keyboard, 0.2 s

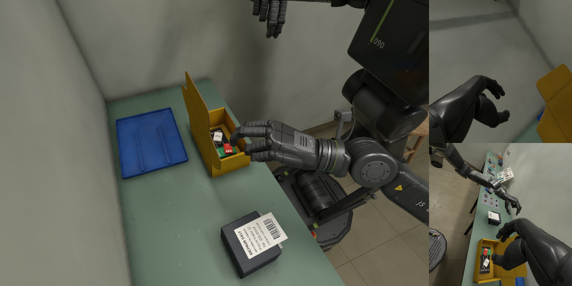R 145 270 602, 0 100 -4, -3 -4 -100, 34, tips 15 22 125, 24 72 125, 6 71 125, -10 40 66, -21 39 59. L 59 369 296, -75 61 24, 62 78 -3, 34, tips 15 -22 124, 24 -71 126, 7 -71 125, -10 -40 66, -22 -39 60. Base. Camera 676, 0 77 63, 100 0 0

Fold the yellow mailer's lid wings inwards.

R> a18 w10 k4 q10 j5 L> a1 f9 w10 k10 e6 l1
